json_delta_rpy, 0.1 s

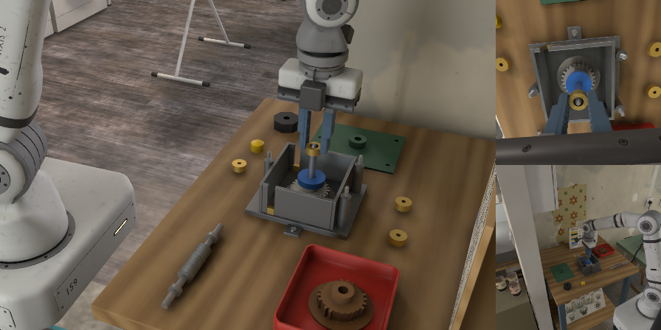R 509 165 974, 0 0 -100, 100 -6 0, 22. Base. Camera 641 -534 1412, -27 78 -56, 95 33 0

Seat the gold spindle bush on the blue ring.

{"arm": {"position": {"x": 0.0, "y": 0.0, "z": -15.7}, "grip": 0.00}}
